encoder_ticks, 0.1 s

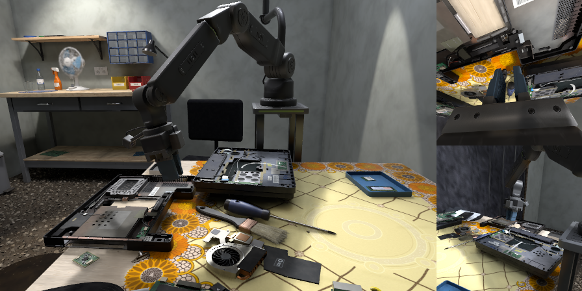R joints -57 63 66 14 59 58, 295 444 801, -25 0 -97, -14 -99 4, 18. Camera 124 1058 1032, 9 -96 -25, -100 -9 -2
1394,2770,2797,2205,2724,2704,18

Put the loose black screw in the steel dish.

1420,2778,2808,2113,2650,2676,18
